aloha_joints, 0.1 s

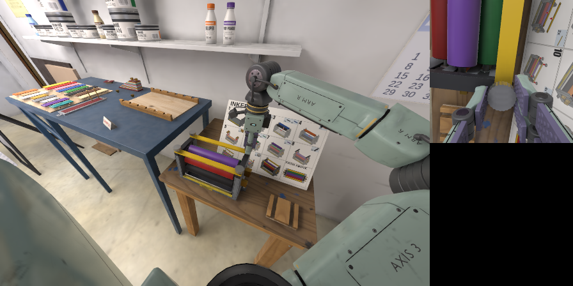R joints 39 113 -74 106 -63 98 -31, 639 151 1004, 0 0 -100, 97 23 -1, 28. Torso joints 614. Base. Head 32 39. Camera 228 45 1354, 65 41 -64, 53 -85 0
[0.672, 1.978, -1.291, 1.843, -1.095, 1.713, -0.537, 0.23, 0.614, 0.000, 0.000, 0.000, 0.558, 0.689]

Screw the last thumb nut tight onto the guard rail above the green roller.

[0.668, 1.981, -1.295, 1.841, -1.098, 1.713, -0.030, 0.00, 0.615, 0.000, 0.000, 0.000, 0.558, 0.689]
